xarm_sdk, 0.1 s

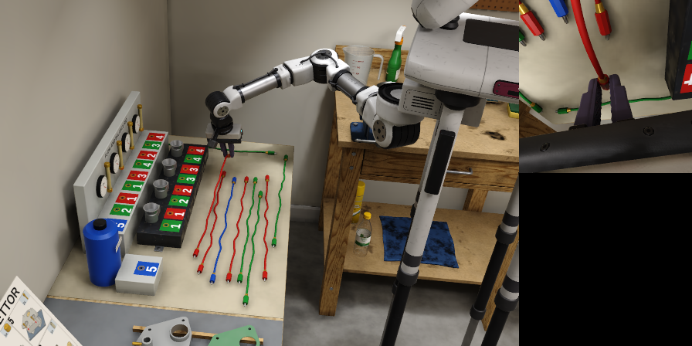R 767 -89 62, -5 -32 -95, 98 18 -12, 12. Base. Camera 166 1473 1087, 25 -80 -55, -94 -33 5
arm.set_servo_cartesian([766.9, -89.2, 62.2, -173.0, 17.4, 102.6])
arm.set_gripper_position(94)
base.move(0.0, 0.0, 0.0)

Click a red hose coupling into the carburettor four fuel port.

arm.set_servo_cartesian([773.3, -89.7, 69.3, -169.8, 10.0, 98.3])
arm.set_gripper_position(0)
